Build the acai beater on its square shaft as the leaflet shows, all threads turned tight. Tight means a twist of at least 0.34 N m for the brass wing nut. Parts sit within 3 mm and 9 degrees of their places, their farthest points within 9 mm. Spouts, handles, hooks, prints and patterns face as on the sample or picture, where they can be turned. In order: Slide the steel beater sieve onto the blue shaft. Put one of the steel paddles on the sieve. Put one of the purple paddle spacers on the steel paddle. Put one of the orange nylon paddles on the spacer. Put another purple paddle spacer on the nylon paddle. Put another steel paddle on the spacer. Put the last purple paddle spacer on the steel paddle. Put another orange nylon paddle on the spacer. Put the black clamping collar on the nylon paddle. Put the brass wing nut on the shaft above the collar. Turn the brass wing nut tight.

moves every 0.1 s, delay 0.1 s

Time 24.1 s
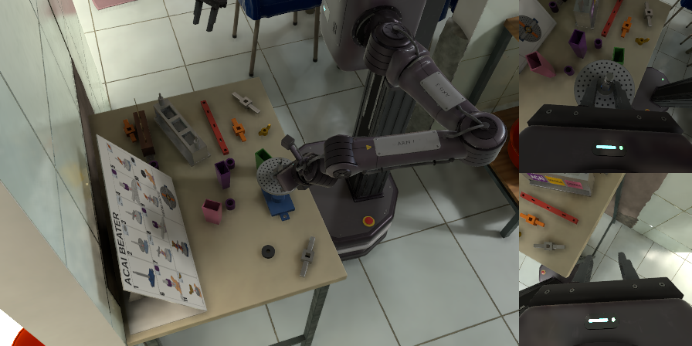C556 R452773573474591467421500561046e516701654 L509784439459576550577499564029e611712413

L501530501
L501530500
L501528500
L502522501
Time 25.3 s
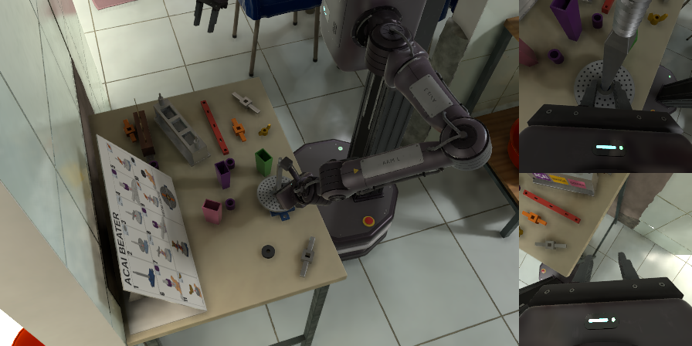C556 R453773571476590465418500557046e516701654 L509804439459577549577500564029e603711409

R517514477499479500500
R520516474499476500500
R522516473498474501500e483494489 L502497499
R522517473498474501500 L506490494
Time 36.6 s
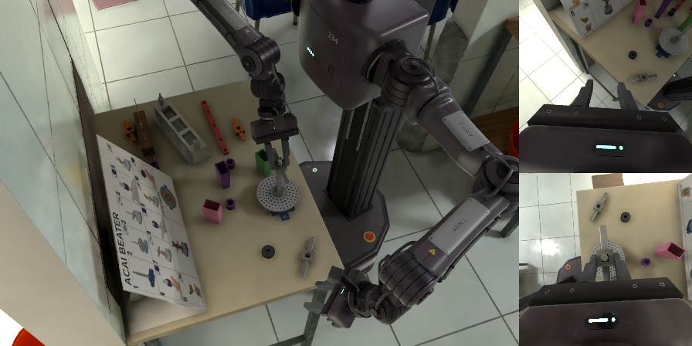C556 R510775439515587452405500470029e452690523 L525771350445577533552500586044e614709384

R500532501
R500531501
R501531501
R501529501
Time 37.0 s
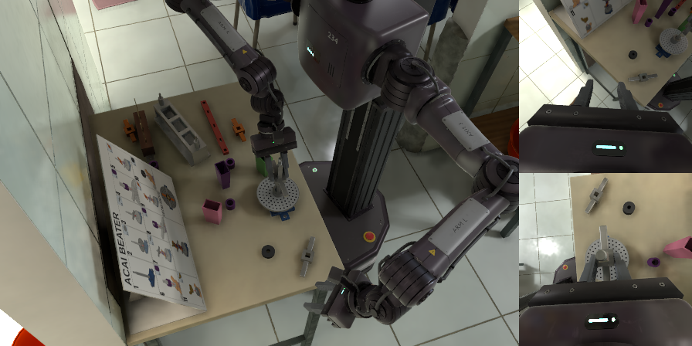C556 R510790439515587452405500470029e451700521 L526771350445577533552500586044e614709384

R501523501
R500514501e501508495
R500506501e501502496
hold
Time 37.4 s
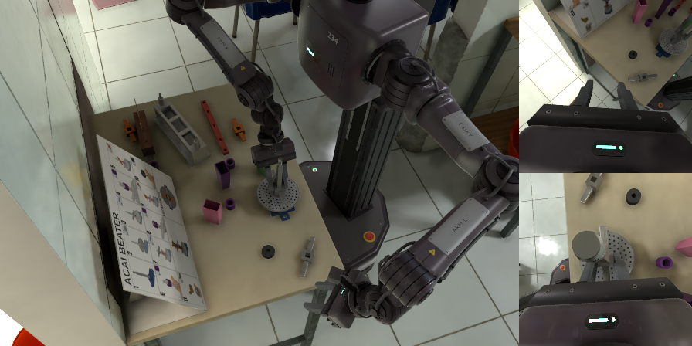C556 R510801439515587452405500470029e451706519 L526771350445577533552500586044e614709384

R501500501
hold
R501500501500500500513
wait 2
R501499501
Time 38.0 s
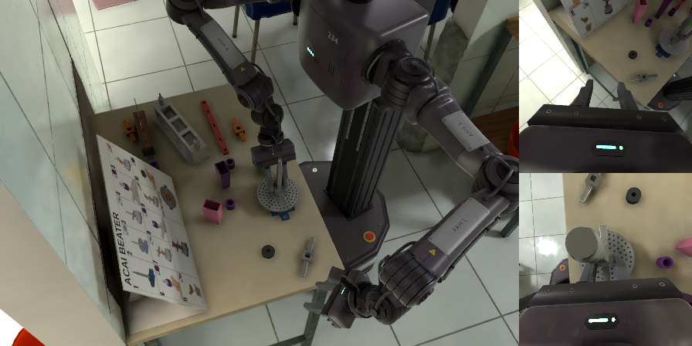C556 R510801439515587452405500470029e451706518 L526771350445577533552500586044e614709384

hold
hold
R500497503
R497491508
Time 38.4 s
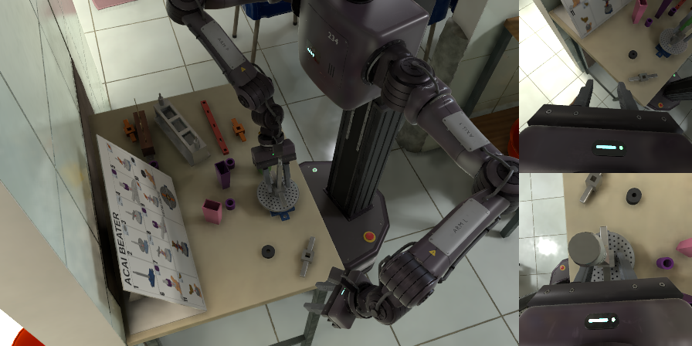C556 R510801438515587452405500470042e451706518 L526772350445577533552500586044e614709384

R493483514
R483476518502500501500
R473474520504500501500
R460476520506500502500
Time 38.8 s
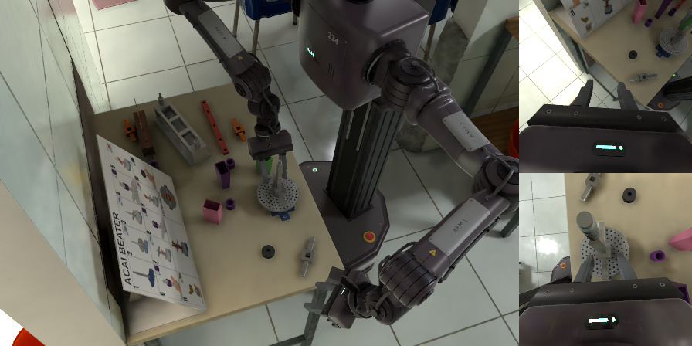C556 R507794443514587453405500470042e449701525 L526771350445577533552500586044e614709384

R450480520508500502500
R445485519510500503500e501479525
R443490518510500503513e503482518
R443493517510500503500e503486512
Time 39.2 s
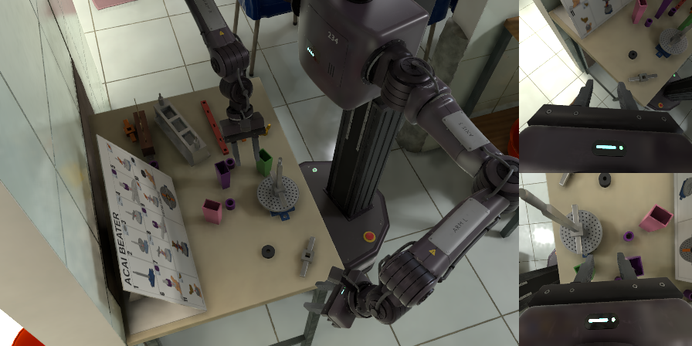C556 R486785452512592463405500470042e448691539 L526771350445577533552500586044e614710384

R442496517510500503500e502490506
R442500516510500503500e502492499
R442503516510500503500
R443506515509500504500
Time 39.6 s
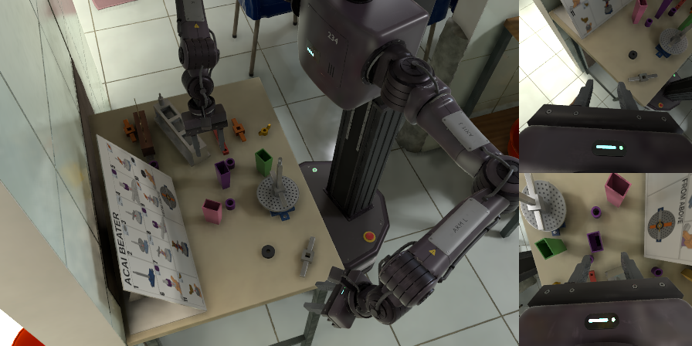C556 R457784459507598479405501470055e450686542 L526771350445577533552500586044e614710384

R443509514509500504500
R444515514510500504500
R448520512509500503500e499516473
R459526510507500503500e497525477
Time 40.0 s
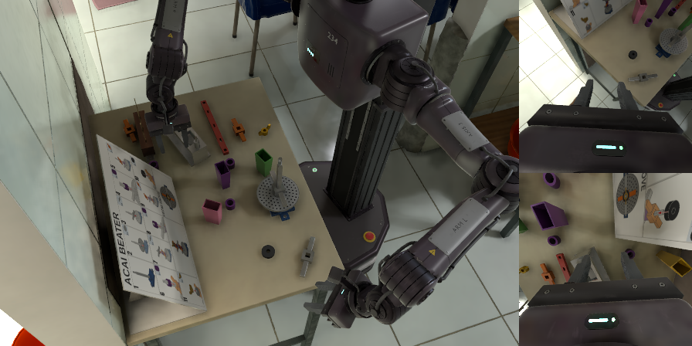C556 R435788464503600492405501470055e450686536 L526771350445577533552500586044e614710384

R471529508505500502500e497529481
R484524505e498524487
R495517503
R500508502500500501500
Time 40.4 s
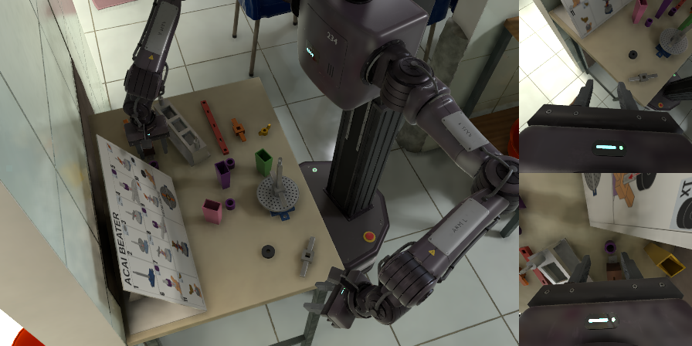C556 R421799467501600500405501470055e449697529 L525772350445577533552500586044e614710384

hold
hold
R500500501
hold
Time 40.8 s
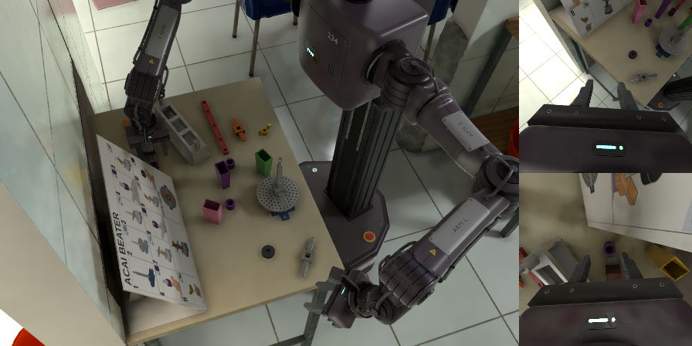C556 R421801467500600500405500470055e449698528 L526771350445577533552500586044e614710384

R501501501
R501509501
R501517501
R501522501
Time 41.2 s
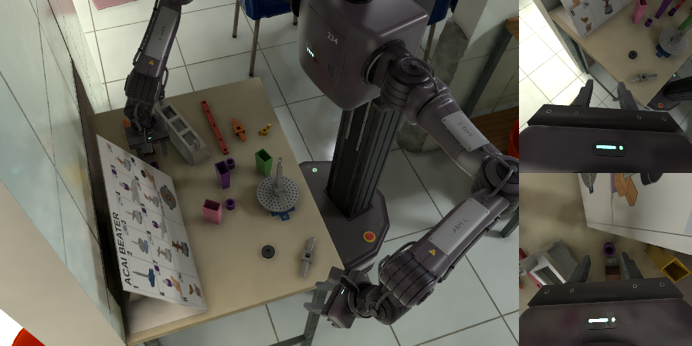C556 R421803467500600500405500470055e449699528 L526771350445577533552500586044e614710384

R500521501500501501500
R500517501
R501512501499500500460
R501506502499500500460
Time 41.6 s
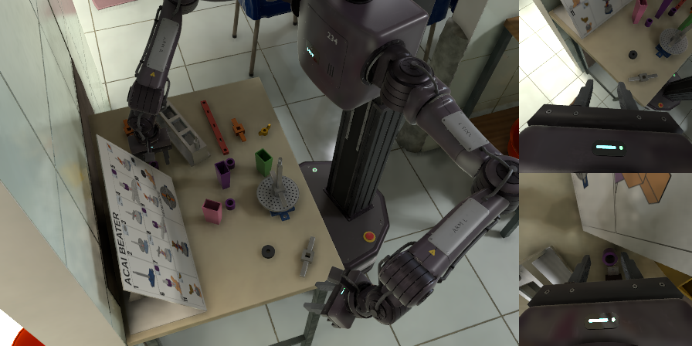C556 R421812467500600501404500471055e449705526 L526771350445577533552500586044e614710384

R501501502500500500460
hold
R500499501500500500460
R500499501500500500469
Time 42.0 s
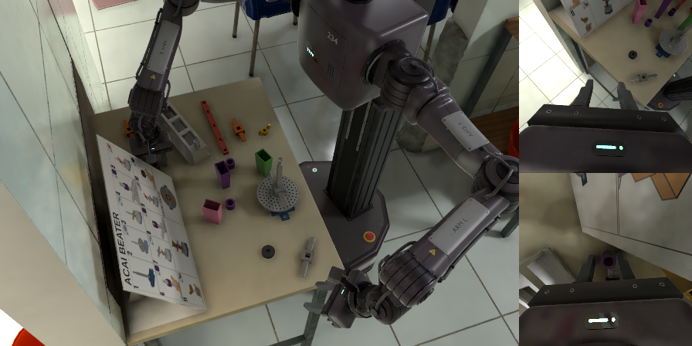C556 R421814467500600500404500470027e449706526 L526771350445577533552500586044e614710384

hold
hold
R501497501
R501488501
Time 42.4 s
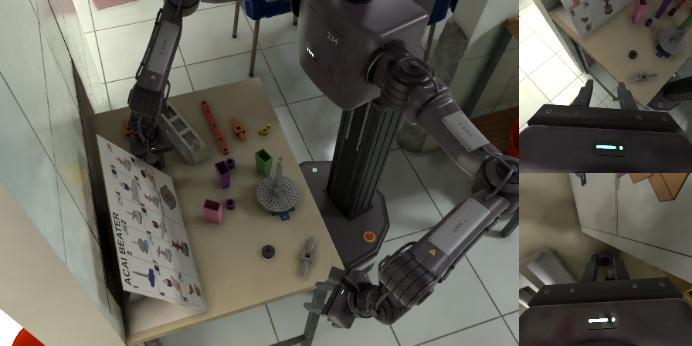C556 R421814467500600500404500470026e449706525 L526771350445577533552500586044e614710384

R504476501
R514467498500501500500
R525462494500502500500
R536462490500503500500
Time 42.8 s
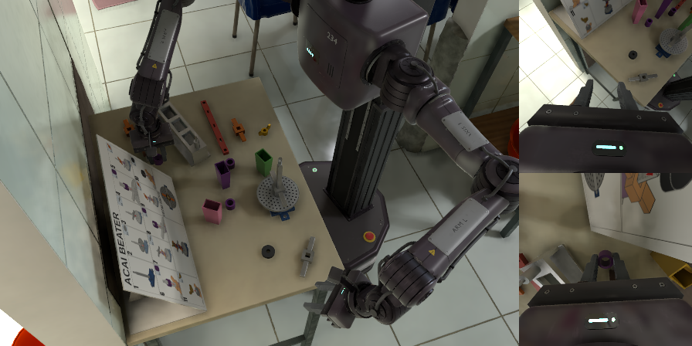C556 R425803465500600500404500471026e448700528 L525771350445577533552500586044e614710384

R543464488500504500500
R548467487500505500500
R549469486500505499500
R549471485500504499500e508485486
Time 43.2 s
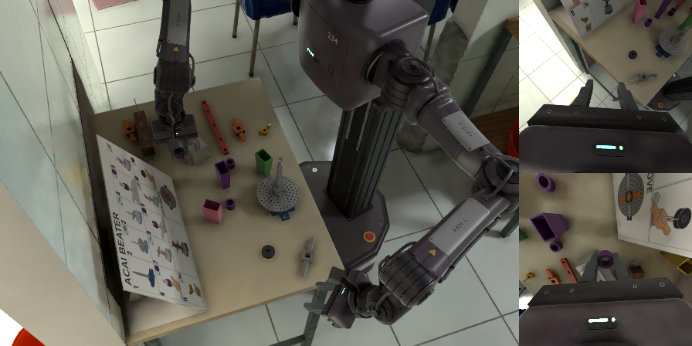C556 R444788459499600500403499478026e450692530 L526771350445577533552500586044e614710384

R550473485500504500500e511481482
R552474485500504500500e515476479
R552475486500505499500e517477477
R552476485500505499500e518481477
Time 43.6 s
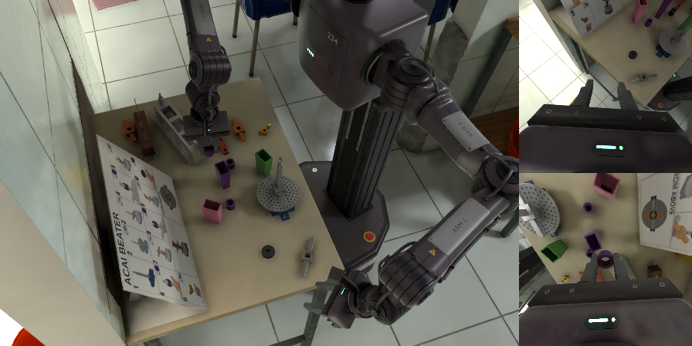C556 R469774451499600500401499485026e456680521 L526771350445577533552500586044e614709384

R552477485500504499500e522480475
R552477485500504500500
R550477485500505500500e523485475
R545481488500504499500e525484478
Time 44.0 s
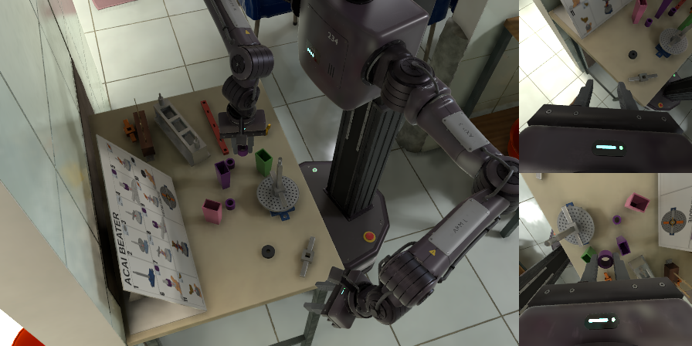C556 R492764444499600500400499492026e466672511 L526771350445577533552500586044e614709384

R538485490500503499500e522488482
R527489493500503500500
R516493496
R507496499
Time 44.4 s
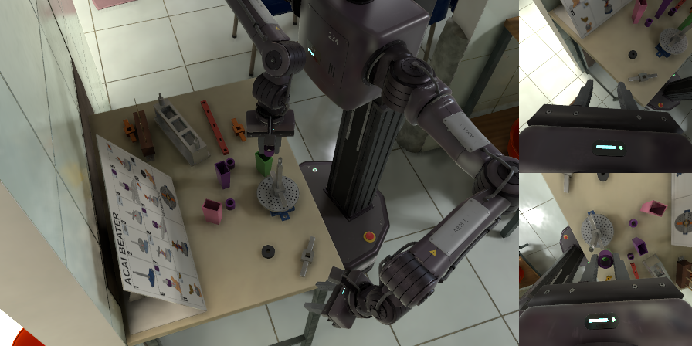C556 R504760441500600501400500496026e472669506 L526771350445577533552500586044e614710384

hold
hold
R501500502
R502500501499500500509
R511501499
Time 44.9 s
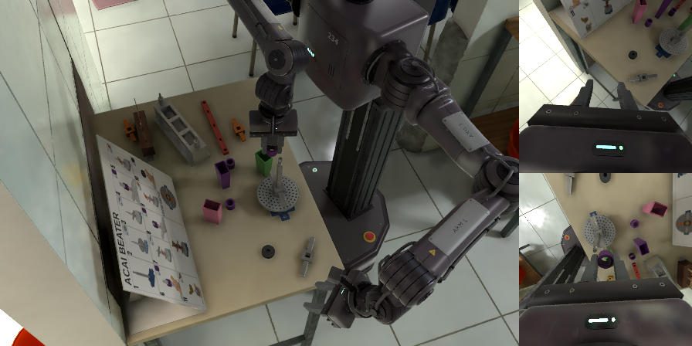C556 R505759440500600500400500496026e473669505 L525771350445577533552500586044e614710384

R518503497
R514508498
R506513500
R501515501
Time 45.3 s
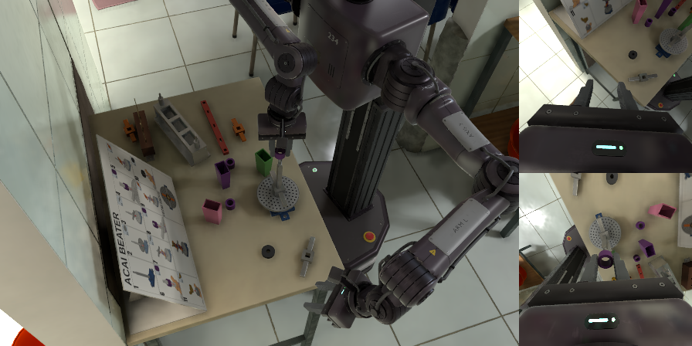C556 R510761439500600500400500496027e475670502 L526771350445577533552500586044e614710384

R500514502500500499509
R500514502
R500515502
R501514501498500500500
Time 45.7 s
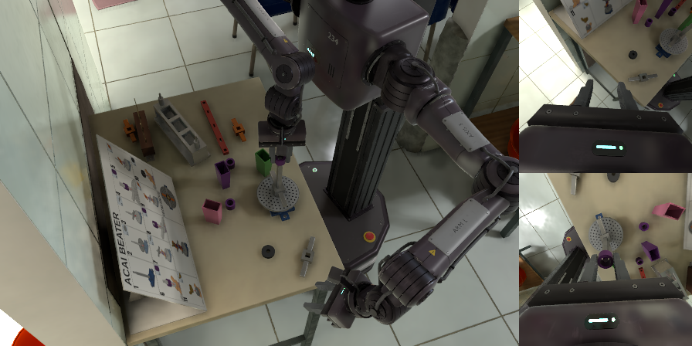C556 R510769439501600500400501496027e473674500 L525771350445577533552500586044e614710384

R501512501497500500500
R500509501493500500500
R500507501489500500500
R500507501486500500500
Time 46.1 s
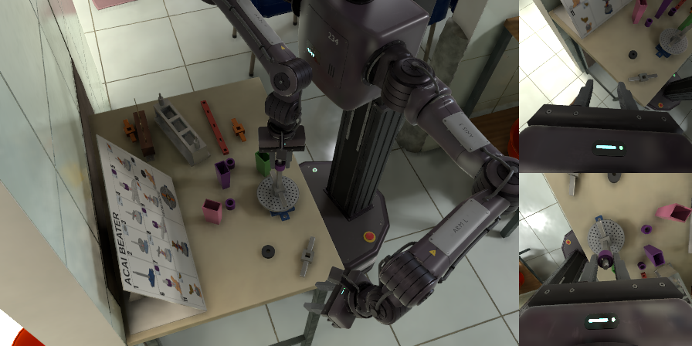C556 R510774439501600492400500496027e469677502 L526771350445577533552500586044e614710384

R500509500484500499500
R500510499483500499500
R500510500483500499500
R500509500483500499500
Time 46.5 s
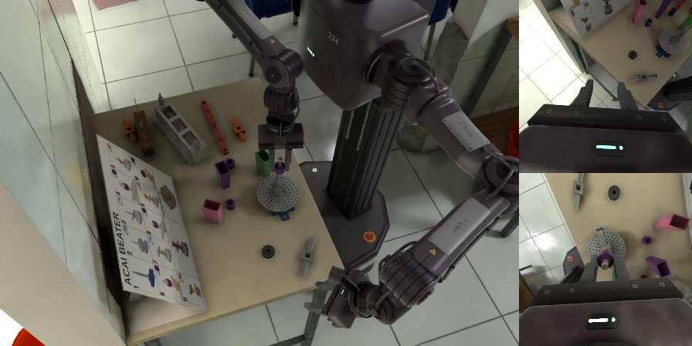C556 R510778438501596472400500496027e463680508 L526771350445577533552500586044e614710384

R501510501484500499500
R501515502489500500500e492513505
R501522501495500500500
R501528501498500500500
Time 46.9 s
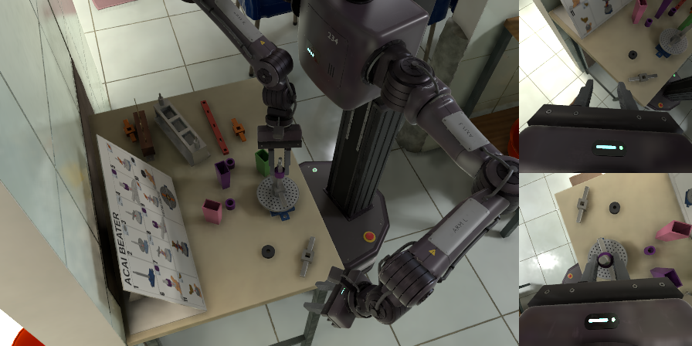C556 R510783438502587451400500496027e458686513 L526771350445577533552500586044e614710384

R500529501499500500497
R500523501500500500496
R500517503
R500518503501500501509
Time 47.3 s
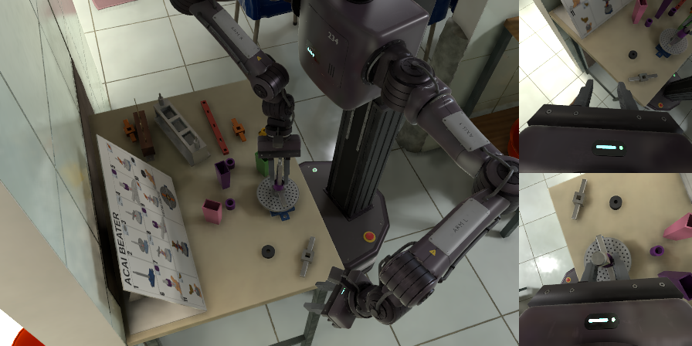C556 R510792438503585448400501496025e456693512 L526771351445577533552500586044e614709384

R500518503503500501497
hold
hold
R499517501503500502496
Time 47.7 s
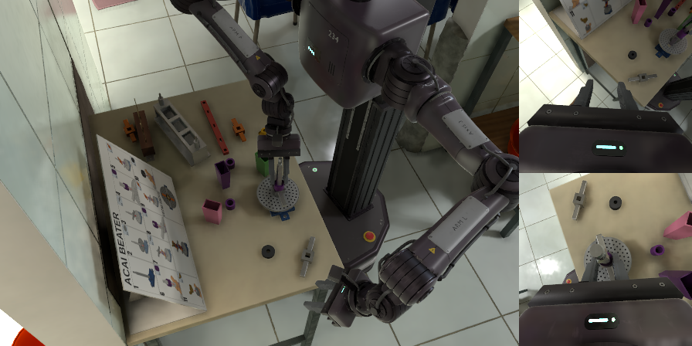C556 R510793438503585447400502496024e456694512 L526771351445577533552500586044e613710383

R500517501503499502509
hold
hold
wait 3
R500517501
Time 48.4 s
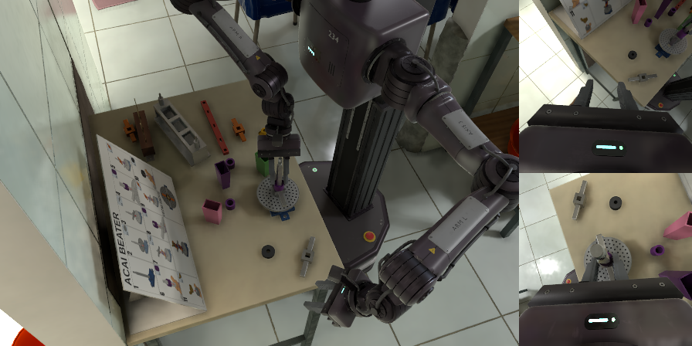C556 R510793438503585447400501496024e456694512 L526771351445577533552500586044e614710383

hold
R500515501503500502490
R500510501
R500505500
R500500500
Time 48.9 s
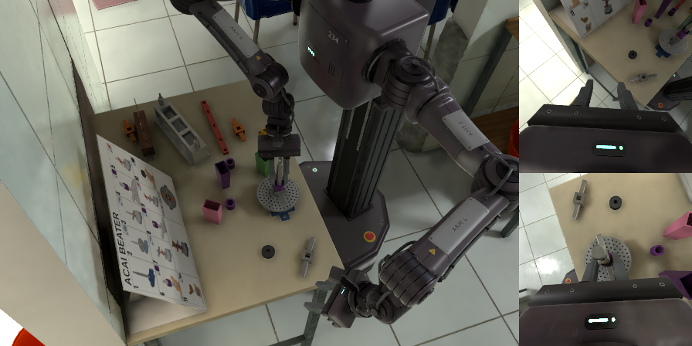C556 R510793438502586449400500496024e456693511 L526772350445577533552500586044e614710383

R500496500501500500516
R501495500
R501495500
hold
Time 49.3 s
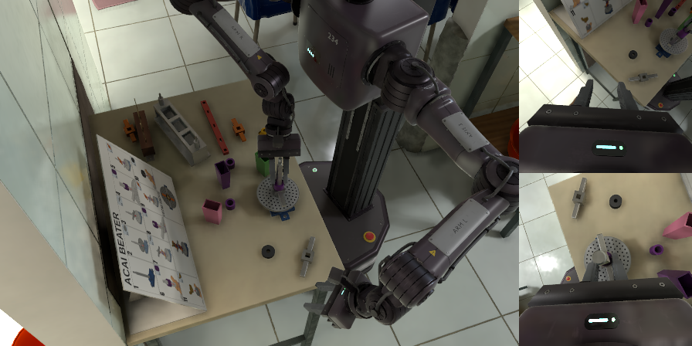C556 R510792438503587450400501496022e457692511 L526771350445577533552500586044e614710384

hold
hold
R500499501
hold
hold
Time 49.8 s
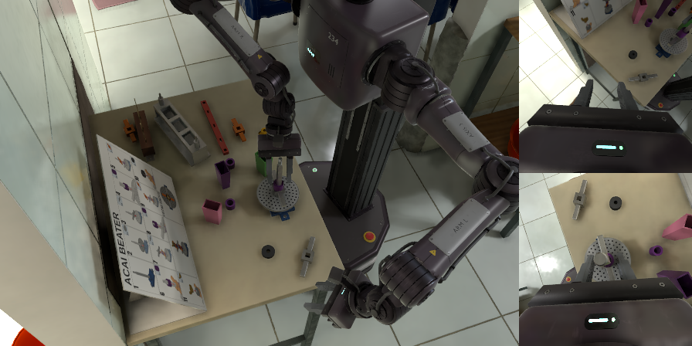C556 R510791438502586450400501496040e457692511 L526771350445577533552500586044e614710384

hold
R500499501500500501500
hold
R500499501
R500499502
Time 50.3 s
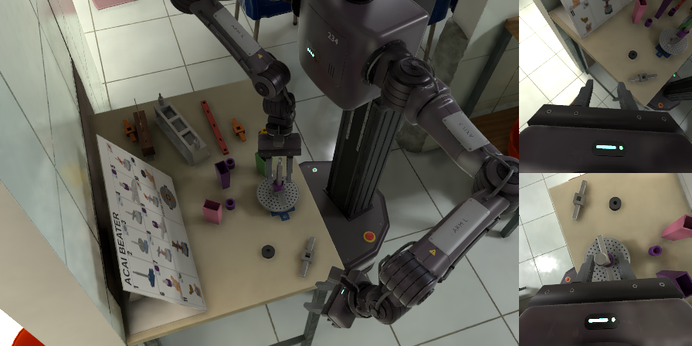C556 R510791438502586450400500496040e457692511 L526771350445577533552500586044e614710384

hold
R500498503
R500491508
R498483515e498486513
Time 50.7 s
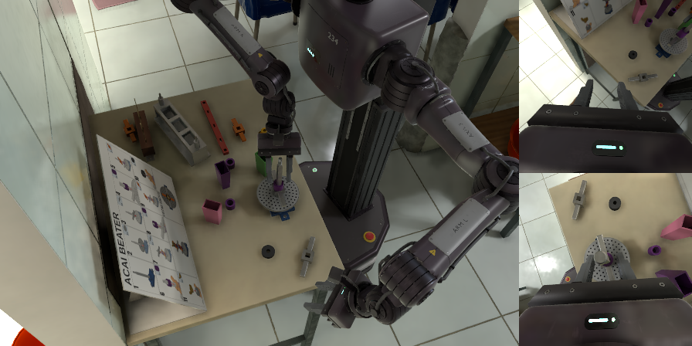C556 R510790438502586450400500496040e457691512 L526771350445577533552500586044e614710384

R489477520500499500500e494482526
R479473523500498500500e490482541
R468473526500497500500e488484557
R459475529500496500500e491489567
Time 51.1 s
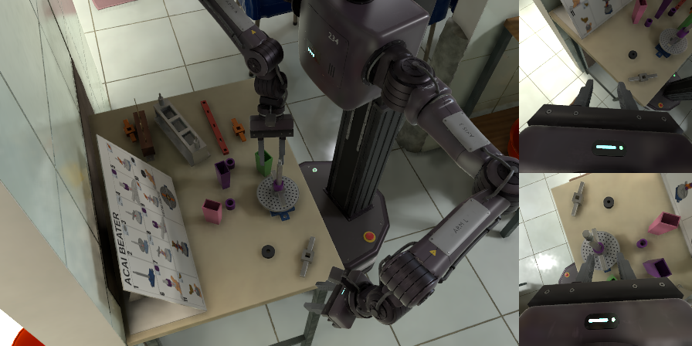C556 R504779447503586450400500494040e454684524 L526771350445577533552500586044e614710384

R455478530500495500500e495494571
R454480530500495500500
R452483529500495500500
R451485528501495500497
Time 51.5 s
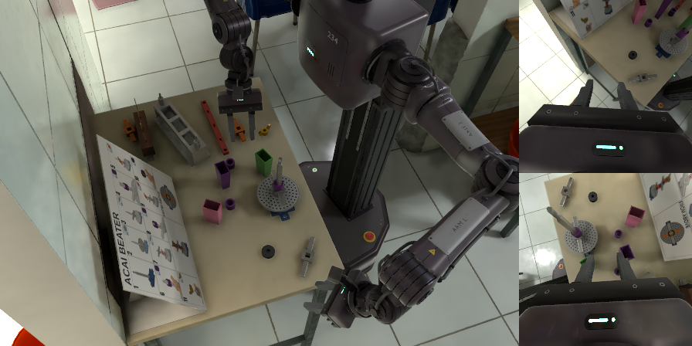C556 R483770460506586450401500487040e452681555 L525771350445577533552500586044e614709384

R450487528501495500500
R449489528500495500500e513508538
R449491528500495500500e511510530
R449492529501495501497e507514522
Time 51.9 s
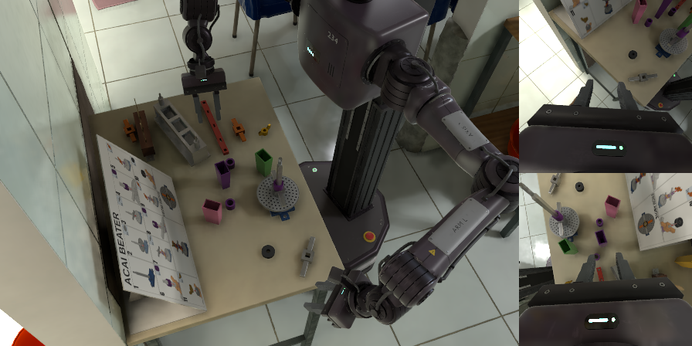C556 R461765471511586451402500479037e457685577 L526771350445577533552500586044e614710384

R449494529501495501500e504512514
R449496528500495500497e502508507
R448498527500495500500e499505501
R449501528500495500497
